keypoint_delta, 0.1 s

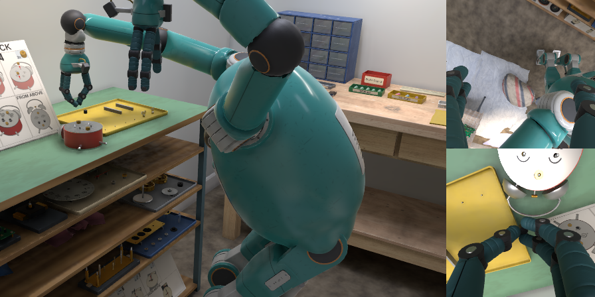R -421 456 1542, -1 100 0, -75 0 -67, 0, tips 0 -9 145, 12 8 147, -12 5 147. L -130 231 991, 0 100 0, 11 0 99, 126, tips 0 75 145, 12 -74 147, -12 -74 147. Base. Camera 559, 2 36 93, 100 -6 0

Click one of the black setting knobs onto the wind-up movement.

R516500448497500501501500497t500506498i500494498m500497499 L500500500500500500500500500 B500500500
